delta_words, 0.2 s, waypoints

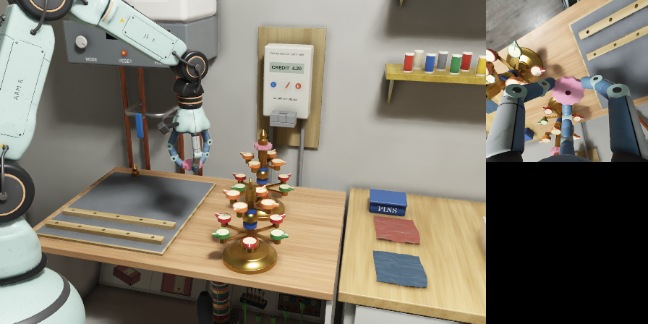R -128 447 1097, 0 100 1, -33 -1 94, 44, tips 0 -28 146, 27 16 146, -26 15 146. Base. Camera 676, 0 38 93, 100 0 0

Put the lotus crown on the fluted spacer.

R right 98 up 45 near 58 ccw 4 tipright 1 close 14t500514494i480490491m519489491 B501500500
